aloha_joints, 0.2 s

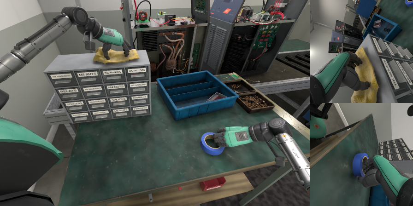R joints 44 10 -28 47 -106 80 47, 557 -62 22, 42 34 -85, -61 79 1, 11, tips 16 35 124, 21 60 126, 4 61 126, -13 67 121, -28 56 109. L joints 54 72 -34 86 81 -62 -45, 561 470 327, 36 32 -88, -74 67 -6, 65, tips 15 -7 124, 19 -86 125, 4 -87 125, -13 -88 122, -27 -89 109. Torso joints 425. Camera 76 37 581, 68 34 -65, 45 -89 0
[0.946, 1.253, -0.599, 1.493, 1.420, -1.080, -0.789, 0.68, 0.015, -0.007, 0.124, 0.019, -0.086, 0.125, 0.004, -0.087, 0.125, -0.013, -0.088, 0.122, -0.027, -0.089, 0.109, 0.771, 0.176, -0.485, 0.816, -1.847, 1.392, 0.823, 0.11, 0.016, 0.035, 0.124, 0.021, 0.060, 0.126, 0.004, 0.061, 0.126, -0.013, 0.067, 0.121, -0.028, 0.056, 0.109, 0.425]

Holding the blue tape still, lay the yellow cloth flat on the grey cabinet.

[0.949, 1.243, -0.606, 1.482, 1.414, -1.088, -0.794, 0.68, 0.015, -0.007, 0.124, 0.023, -0.087, 0.125, 0.004, -0.087, 0.125, -0.013, -0.088, 0.122, -0.027, -0.089, 0.109, 0.777, 0.172, -0.486, 0.805, -1.848, 1.392, 0.821, 0.00, 0.017, 0.063, 0.112, 0.020, 0.043, 0.120, 0.004, 0.052, 0.122, -0.012, 0.066, 0.121, -0.028, 0.057, 0.109, 0.424]
